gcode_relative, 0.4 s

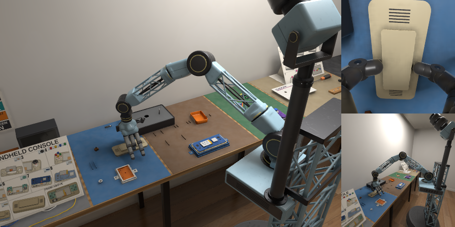R 769 358 21, 1 -1 -100, -97 22 -1, 49, tips 0 -37 159, 30 124 157, 0 35 161, -30 125 157. Base. Camera -438 1036 1115, 65 -53 -55, -65 -76 -3

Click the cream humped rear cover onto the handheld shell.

G91 G1 X0.2 Y1.0 Z-0.8 A0.0 B0.0 C0.0 S41.5
M100 (thumb) 0.0 0.5 -0.6
M100 (middle) 0.0 -5.1 -0.9
